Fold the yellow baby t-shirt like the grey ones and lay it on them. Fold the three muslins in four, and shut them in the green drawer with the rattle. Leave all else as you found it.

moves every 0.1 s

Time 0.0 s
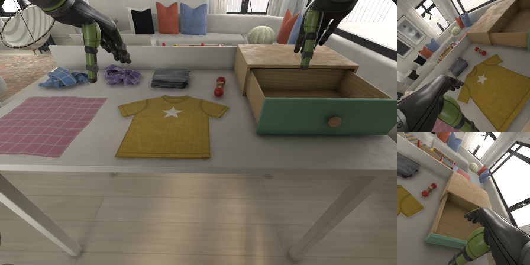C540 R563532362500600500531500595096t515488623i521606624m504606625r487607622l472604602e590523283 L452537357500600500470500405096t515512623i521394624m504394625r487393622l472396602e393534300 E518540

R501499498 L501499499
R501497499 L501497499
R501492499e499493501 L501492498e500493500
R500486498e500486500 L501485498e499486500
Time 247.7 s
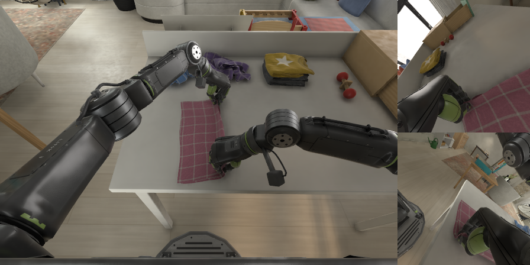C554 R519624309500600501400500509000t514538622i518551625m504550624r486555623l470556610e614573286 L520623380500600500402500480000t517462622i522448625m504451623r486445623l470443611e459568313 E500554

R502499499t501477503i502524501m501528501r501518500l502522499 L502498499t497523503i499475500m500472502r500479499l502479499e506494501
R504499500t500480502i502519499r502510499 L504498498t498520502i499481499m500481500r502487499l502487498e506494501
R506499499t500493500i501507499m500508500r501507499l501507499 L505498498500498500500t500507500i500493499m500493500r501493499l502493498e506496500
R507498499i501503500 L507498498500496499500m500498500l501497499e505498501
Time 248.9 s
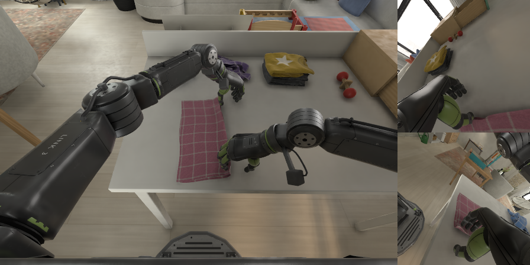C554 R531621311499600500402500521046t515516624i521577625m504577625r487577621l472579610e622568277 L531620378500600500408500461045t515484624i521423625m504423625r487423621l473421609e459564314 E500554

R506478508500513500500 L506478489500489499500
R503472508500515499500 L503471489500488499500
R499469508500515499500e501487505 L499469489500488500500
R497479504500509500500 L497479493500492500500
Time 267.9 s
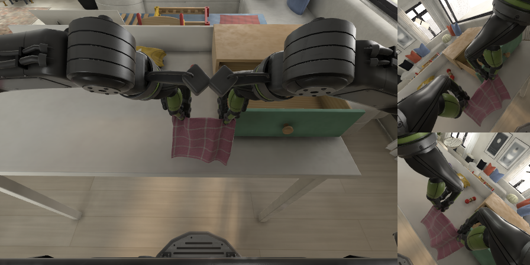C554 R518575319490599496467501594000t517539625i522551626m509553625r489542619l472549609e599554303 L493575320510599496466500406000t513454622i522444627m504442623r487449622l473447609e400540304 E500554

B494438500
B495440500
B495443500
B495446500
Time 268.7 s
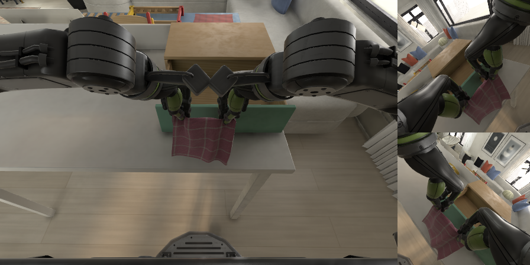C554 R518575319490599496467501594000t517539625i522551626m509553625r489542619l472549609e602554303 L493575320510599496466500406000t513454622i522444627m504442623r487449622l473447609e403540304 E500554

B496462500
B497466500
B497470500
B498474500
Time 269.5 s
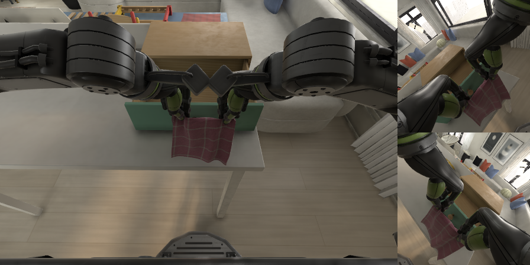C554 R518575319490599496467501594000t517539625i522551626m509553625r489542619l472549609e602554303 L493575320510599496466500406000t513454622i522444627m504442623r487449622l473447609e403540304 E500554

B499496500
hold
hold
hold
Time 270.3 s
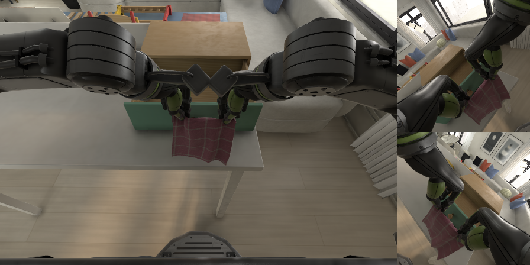C554 R518575319490599496467501594000t517539625i522551626m509553625r489542619l472549609e602554302 L493575320510599496466500406000t513454622i522444627m504442623r487449622l473447609e404540304 E500554

hold
hold
hold
R500500504 L500501504
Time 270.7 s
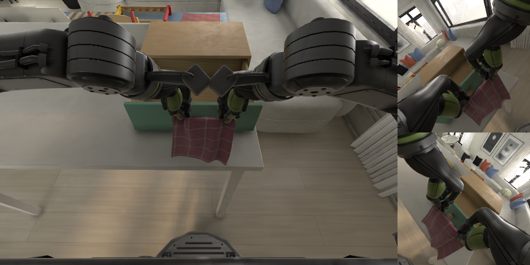C554 R518575319490599496467501594000t517539625i522551626m509553625r489542619l472549609e602554302 L493575320510599496466500406000t513454622i522444627m504442623r487449622l473447609e404540304 E500554

R500502509 L499502509
R499504515 L499504516t508465477
R499506520 L499505520
R499506522 L499505522
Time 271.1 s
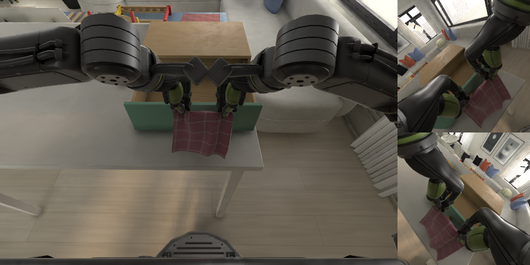C554 R517577326490599496467501594000t517539625i522551626m509553625r489542619l472549609e602556302 L493577326510599496466500406000t513454622i522444627m504442623r487449622l473447609e404542304 E500554

R500505522 L499505522
R499505521 L499505521
R500505521 L499506521
R500505521 L500506521
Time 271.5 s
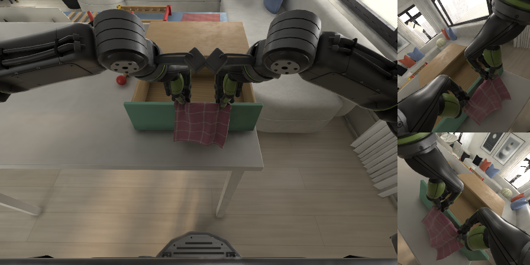C554 R517580336490599496467501594000t517539625i522551626m509553625r489542619l472549609e601558303 L493579336510599496466499406000t513454622i522444627m504442623r487449622l473447609e404545304 E500554

R500505522 L500505522
R500505522 L500504522
R500504522 L500504522
R500504522 L500504522e505501502
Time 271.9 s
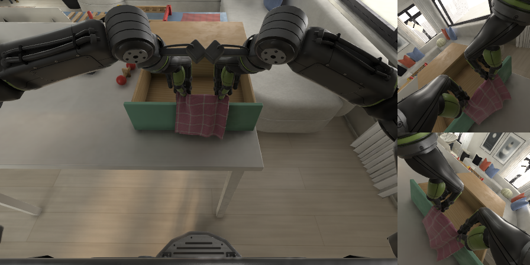C554 R517583347490599496467501594000t517539625i522551626m509553625r489542619l472549609e600560303 L493582347510599496466499406000t513454622i522444627m504442623r487449622l473447609e406547305 E500554

R500504522 L500504522e506501504
R501504522 L500504522e507502504
R501504522 L500504522
R500505522 L500505522
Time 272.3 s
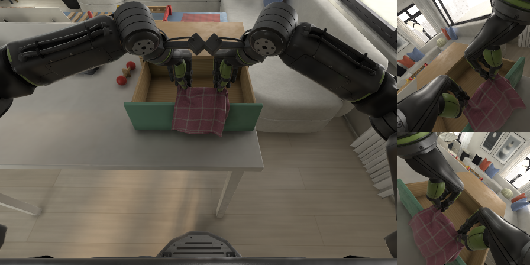C554 R517586357490599496467501594000t517539625i522551626m509553625r489542619l472549609e597561305 L493585357510599496466499406000t513454622i522444627m504442623r487449622l473447609e409548306 E500554

R500506521 L500506521
R500508519 L500508519
R500510518 L500510518
R501512518 L500512518
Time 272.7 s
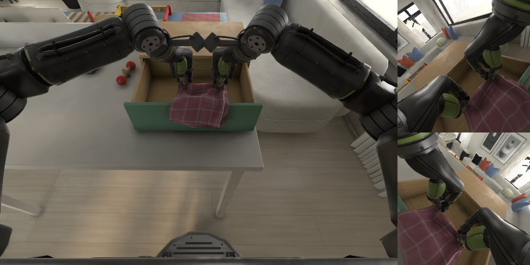C554 R518590366490599496467501594000t517539625i522551626m509553625r489542619l472549609e594562306 L493589366510599496466499406000t513454622i522444627m504442623r487449622l473447609e412550308 E500554

R501514517 L500514517
R500515517 L500515517
R500515517 L500515517
R500515516 L500516516
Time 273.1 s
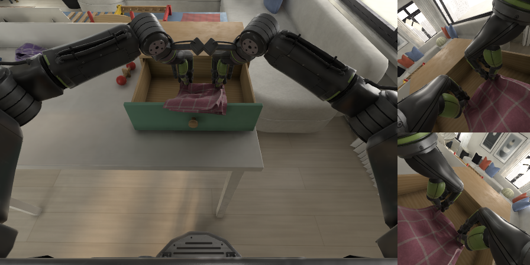C554 R518597374490599496467501594000t517539625i522551626m509553625r489542619l472549609e590565307 L493596374510599496466499406000t513454622i522444627m504442623r487449622l473447609e416554310 E500554

R500516515e492503503 L500516515
R500517514 L500516515
R500516514 L500516514
R500516515 L500515515
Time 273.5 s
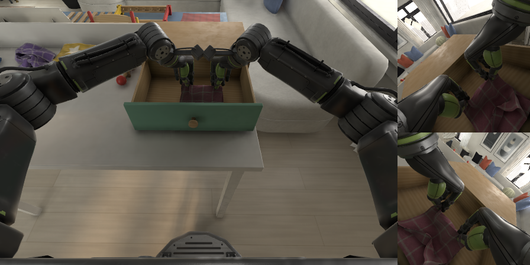C554 R518604381490599496467501594000t517539625i522551626m509553625r489542619l472549609e587567308 L493604381510599496466499406000t513454622i522444627m504442623r487449622l473447609e420558311 E500554

R500515516 L500515515e513505504
R500515516 L500515516
R501514515 L500513516
R500511512 L500511513
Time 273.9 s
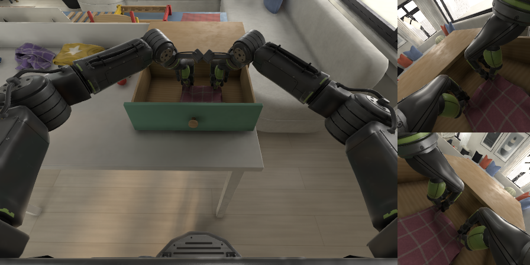C554 R518611388490599496467501594000t517539625i522551626m509553625r489542619l472549609e582569309 L493610388510599496466499406000t513454622i522444627m504442623r487449622l473447609e425560312 E500554

R500507509 L500507509
R500503504 L499503504
hold
hold
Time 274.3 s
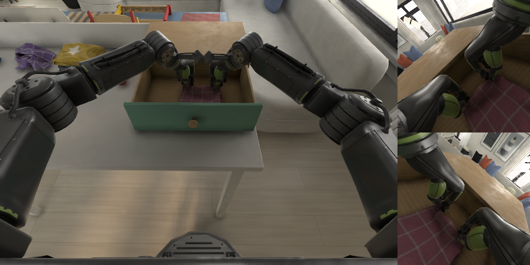C554 R518613390490599496467500594000t517539625i522551626m509553625r489542619l472549609e579570310 L493612390510599496466500406000t513454622i522444627m504442623r487449622l473447609e428561313 E500554

L500499498501500501500
hold
hold
R500500500501500500500 L500499500501500499500
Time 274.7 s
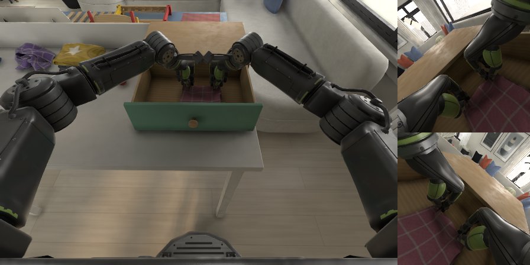C554 R518613390490599496467500594000t517539625i522551626m509553625r489542619l472549609e580570310 L493612390509600497466500406000t513454622i522444627m504442623r487449622l473447609e428561313 E500554

R500501501502500500500 L499501501502500499500
R500503502503500501500 L499503502503500499500
R500505504504500501500 L500504503504500498500
R500505504505500502500 L500505504504500498500
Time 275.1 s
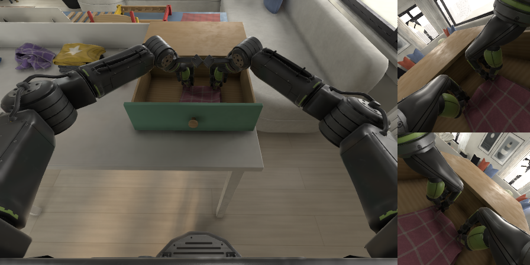C554 R518615392489599501467495594000t517539625i522551626m509553625r489542619l472549609e580571309 L493614392512599501466505406000t513454622i522444627m504442623r487449622l473447609e427563312 E500554

R500505503505500502500 L500505504504500498500
R500504503504500501500 L500504502504500499500
R500502502 L499502501503500499500
R500501500501500500500 L499501500
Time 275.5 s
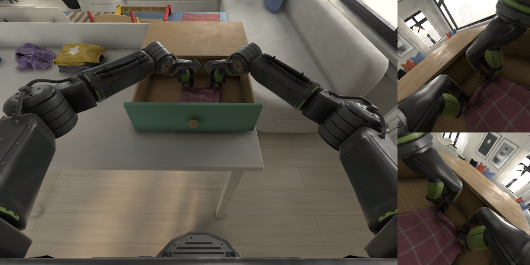C554 R518617394487599506467490594000t517539625i522551626m509553625r489542619l472549609e580573309 L493616394513599506466510406000t513454622i522444627m504442623r487449622l473447609e427565312 E500554

hold
L500499499
hold
hold
R500499499500500501500t505545473i496475487m496487493r500501500 L500499498501500500500t508466478
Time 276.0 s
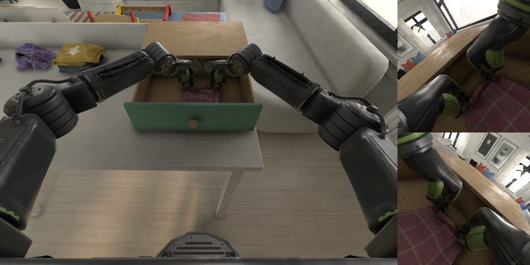C554 R518617394487599506467490594000t517539625i522551626m509553625r489542619l472549609e580573308 L493616394514599506466510406000t513454622i522444627m504442623r487449622l473447609e427565311 E500554

R500498499501500501500t503533483i498485493m496493496r499507502l499506501 Lt506478488i498519492m500503499r500495501l499495501
R501498499t500506496i499506500m497508499r498517503l498515501 L500499499501500500500t503503499i499499498m500493501r500488500l500490501
R501499500502500501500t501484500i501518501m499517500r499526502l500522501 L500499501502500500500t501522503i498490498m500487502r500484500l500485500
R501499502503500501500t502479500i503519499m499519500r500519501l501516500 L500499502503500499500t501526503i497480499m500488501r501489499l500487500
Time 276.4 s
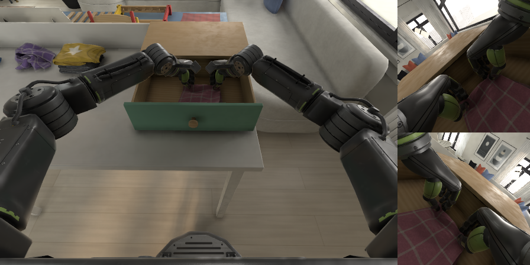C554 R518617394486599508467488594015t515534624i520562626m504565625r487564622l471567610e581574308 L493616395514599508466513407014t515465623i521439625m504432625r487436622l472435610e426566311 E500554

R500498503504500501500i502516499m500512501l501508499 L500498503504500498500t501523502i499483499r500490500l501492500
R500496504505500502500t500492500i501506499m500504500r500506500l501505499 L499497504505500498500t500509501i500492500l500493499
R499496505505500502500 L499496504505500499500t500501500i499500500
R500496505505500502500 L500496505504500499500i500502500r500498500
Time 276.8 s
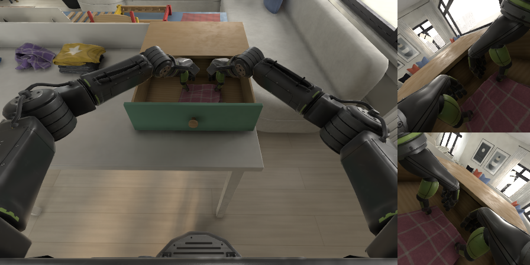C554 R518616397483597515467480593036t515521624i521572625m504572625r488572622l472574609e581575307 L493615397516598515467519408037t515479624i521428625m504428625r487428622l472426609e426567311 E500554

R500495504504500502500 L500495505504500498500i500501500l500499500
R500493504504500501500 L500493504505500498500
R500489503504500501500 L500489502505500498500
R499483499503500501500 L499483499e496492501
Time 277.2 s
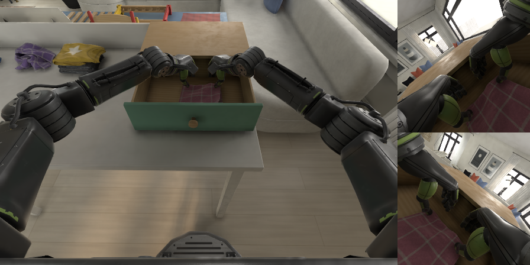C554 R518614399482596520468475591036t515521624i521572625m504572625r488572622l472574609e582575307 L493613399518596520467525409036t515478624i521428625m504428625r487428622l472426609e425567310 E500554

R500476495e506490502 L498476495
R500466491499500500500 L495466491499500501500
R500458487498500499500 L492458487497500501500m500499501r500496500
R500454481496500498500r499505500 L490455481496500502500r500496500
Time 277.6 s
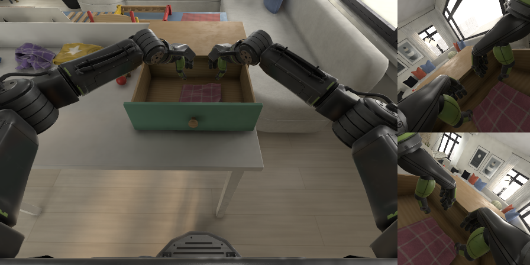C554 R518600395482597518468477592036t515521624i521572625m504572625r488572622l472574609e586570308 L491599395518597518467523408035t515478624i521428625m504428625r488427622l472426609e420561310 E500554

R500460474493500497500r500501500 L490460474494500503500r500499500
R499461469492500497500 L490461470492500503500
R499464466492500497500r500499500 L491463466491500503500r500501500e487475496
R499469465492499497500 L493468465492500503500e488477496
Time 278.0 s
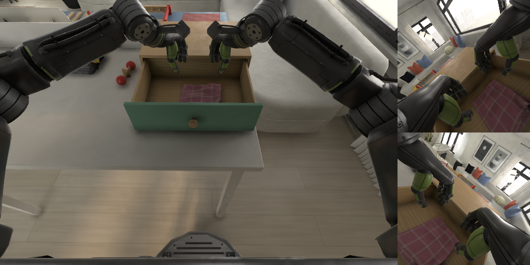C554 R518584381486599507468489594036t515521624i521572625m504572625r487573622l472574609e589562308 L487583381513599507467512406035t515478624i521428625m504428626r488427622l472426609e412551308 E500554

R499474466493499497500e505481501 L494474466493500503500
R500483472494500498500 L496484472494500502500
R500490480496500499500 L498490480496500501500
R500497489 L500497489
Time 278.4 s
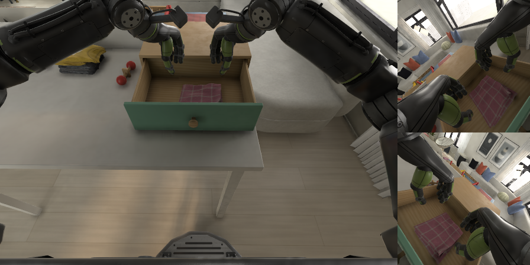C554 R518578371489599500467496594036t515521624i521572625m504572625r487572622l472574609e592556308 L485577371511599501467504406035t515478624i521428625m504428626r488428622l472426609e408545306 E500554

hold
hold
hold
B501503500
